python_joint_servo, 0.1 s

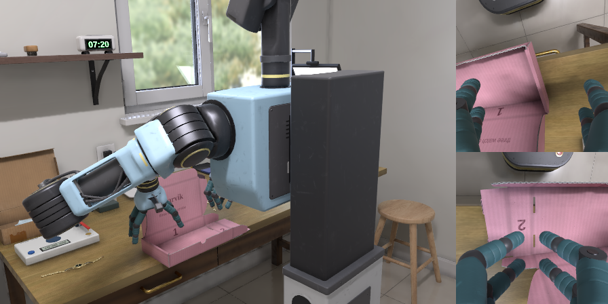R joints 46 47 -61 112 -113 87 146, 419 -143 94, 0 17 -99, -1 99 17, 16, tips 19 -16 131, 19 16 131, -19 16 131, -19 -16 131. L joints 47 51 -66 125 -120 84 141, 388 121 106, 12 -18 -98, 29 95 -14, 112, tips 19 66 131, 19 -66 131, -19 -66 131, -19 66 131. Torso joints 690. Base. Camera -535 673 584, 72 -65 -25, -67 -74 -3
right.servo_j([0.810, 0.824, -1.067, 1.960, -1.967, 1.520, 2.541])
right.gripper.move(0.016)
right.move_thumb(0.019, -0.016, 0.131)
right.move_index(0.019, 0.016, 0.131)
right.move_middle(-0.019, 0.016, 0.131)
right.move_ring(-0.019, -0.016, 0.131)
left.servo_j([0.814, 0.882, -1.145, 2.189, -2.103, 1.459, 2.464])
left.gripper.move(0.112)
left.move_thumb(0.019, 0.066, 0.131)
left.move_index(0.019, -0.066, 0.131)
left.move_middle(-0.019, -0.066, 0.131)
left.move_ring(-0.019, 0.066, 0.131)
torso.move(0.690)
base.move(0.000, 0.000, 0.000)

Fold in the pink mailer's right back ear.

right.servo_j([0.763, 0.949, -1.001, 1.967, -1.866, 1.438, 2.422])
left.servo_j([0.888, 0.595, -1.190, 1.994, -2.106, 1.723, 2.787])
